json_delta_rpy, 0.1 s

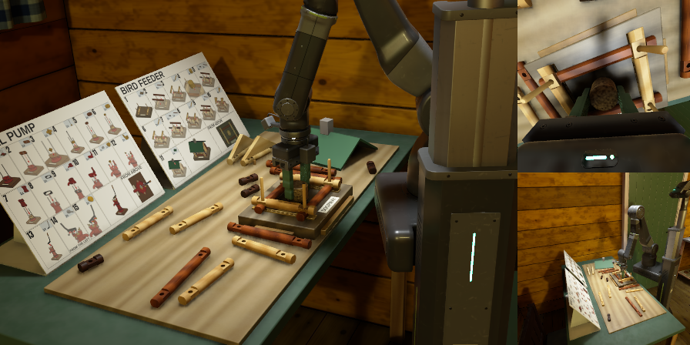R 159 307 65, 0 0 -100, 79 -61 0, 47. Base. Camera -1163 256 669, 92 10 -39, 8 -100 -6

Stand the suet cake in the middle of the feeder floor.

{"arm": {"position": {"x": -0.8, "y": 0.1, "z": -0.3}, "grip": 0.42}}
